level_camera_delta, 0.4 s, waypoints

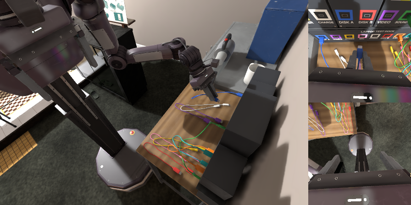R -214 181 243, 0 100 0, -62 0 -78, 110. L 184 524 427, 46 77 -45, -70 -1 -72, 15. Base. Camera 676, -12 77 63, 99 16 0

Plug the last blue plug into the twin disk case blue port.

R500500500 L559467495500486500492 B500500500
